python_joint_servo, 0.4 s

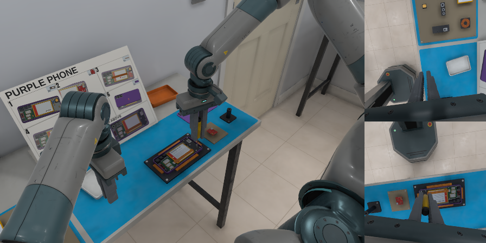R joints 134 -1 -128 105 -44 52 90, 496 56 936, -1 0 -100, 30 95 0, 14. L joints 104 69 -83 119 -76 104 -38, 477 391 976, 0 0 -100, 100 0 0, 9. Torso joints 583. Base. Camera 83 537 1545, 53 -53 -66, -70 -71 0
right.servo_j([2.346, -0.013, -2.235, 1.827, -0.775, 0.912, 1.579])
right.gripper.move(0.014)
left.servo_j([1.807, 1.198, -1.454, 2.079, -1.328, 1.821, -0.657])
left.gripper.move(0.009)
torso.move(0.583)
base.move(0.000, 0.000, 0.000)

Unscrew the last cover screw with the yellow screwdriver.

right.servo_j([2.490, -0.156, -2.429, 1.824, -0.448, 0.767, 2.298])
right.gripper.move(0.000)
left.gripper.move(0.010)
